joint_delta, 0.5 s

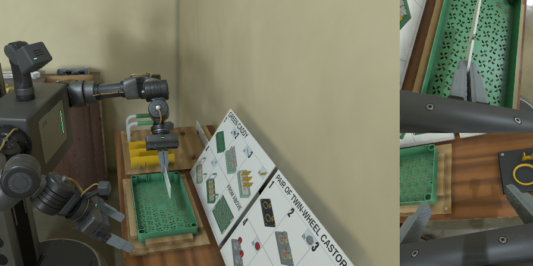R joints 60 83 -24 112 -80 6 -83, 502 -495 951, 66 28 -70, 39 -92 0, 110. L joints 97 6 -77 86 -65 1 -81, 557 -122 911, 17 -61 -77, -96 -27 0, 2. Torso joints 529. Base. Camera 713 -1259 1606, -3 90 -44, 100 5 3

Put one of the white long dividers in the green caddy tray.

R501499500500500500500500 L518344477366529473516498 B500500500
